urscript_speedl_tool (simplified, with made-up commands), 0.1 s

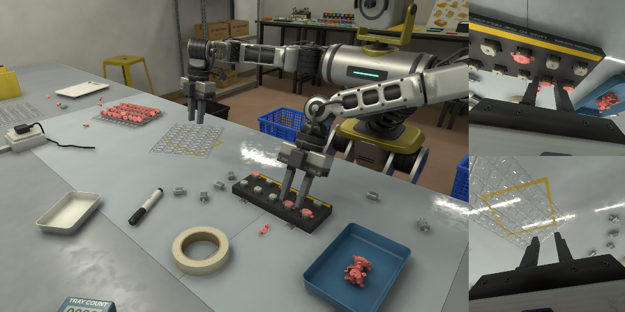R -128 375 936, -12 98 -13, 73 0 -68, 31. L 124 438 595, -29 90 -31, 73 0 -68, 31. Base. Camera 486, -1 48 88, 100 2 0

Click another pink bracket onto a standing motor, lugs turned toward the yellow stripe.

right: speedl(in_tool([0.000, 0.000, 0.000, 0.00, 0.00, 0.00]), a=5)
right: rq_move(184)
left: speedl(in_tool([-0.057, 0.050, -0.067, 0.05, 0.18, 0.26]), a=5)
left: rq_move(184)
set_base([0.000, 0.000, 0.00])
